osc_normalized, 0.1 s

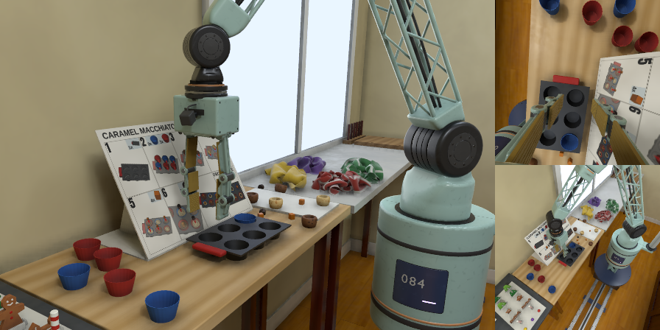R 484 -411 106, -2 0 -100, -3 -100 0, 70. Base. Camera 1216 133 397, -84 -50 -21, -52 85 2

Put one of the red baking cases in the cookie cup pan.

[0.171, -0.013, 0.002, 0.000, 0.000, 0.000, 0.20, 0.000, 0.000, 0.000]
